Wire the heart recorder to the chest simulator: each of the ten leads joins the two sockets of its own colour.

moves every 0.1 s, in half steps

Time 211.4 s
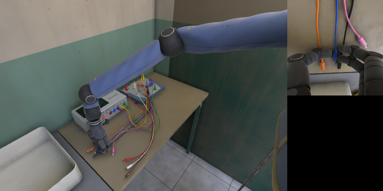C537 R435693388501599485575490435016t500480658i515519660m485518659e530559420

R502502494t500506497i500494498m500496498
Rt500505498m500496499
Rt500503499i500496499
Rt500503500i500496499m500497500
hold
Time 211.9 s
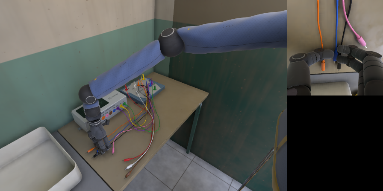C537 R435693387501599485575490434006t500486656i515514658m485514658e530559420

Rt500503499i500496499m500496499
Rt500504499
Ri500497500m500495499
hold
Rt500504498i500497500
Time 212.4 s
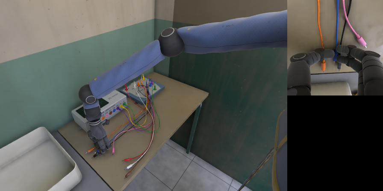C537 R435693387501599485575490434004t500487657i515512658m485514659e530559421

Rt500505498i500496499m500494498
hold
hold
hold
hold
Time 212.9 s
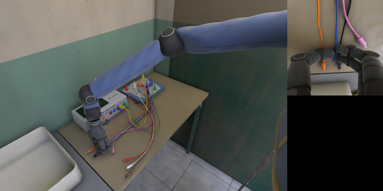C537 R435693387501599485575490434003t500487657i515511658m485514659e530559421

hold
hold
hold
R501488498t500507497i500495499m500493498
R501474498t500509496i500494498m500491497
R501456498501504498500t500510495i500493497m500491496
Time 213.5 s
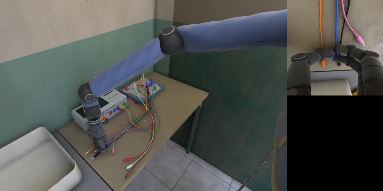C537 R435689387501599485574489434003t500487658i515511659m485514660e530558422

R502440501501512498500t500510494m500490495
R509428515502526496500i500493496
R519430534503540493500
R530448558503550493500
R540474577503556493500
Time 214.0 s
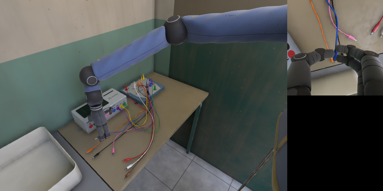C537 R440674397500599487547489413003t500487658i515511659m485514660e536550434

R545490585503558493500e543506559
R546494588506558492500
R543494585508558492500
R543494585509558493500
R546494584511554494500e530492536
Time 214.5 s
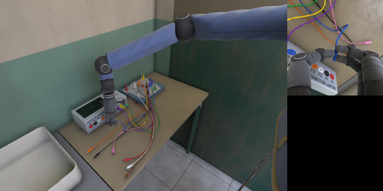C537 R453673421500600493494493400003t500487658i515511659m485514660e550552450

R544494583515552495500e524474531
R540498586518556499500e525482530
R532508580519558501500e524510521
R511526567518556503500e506528500
R489542543516548504500
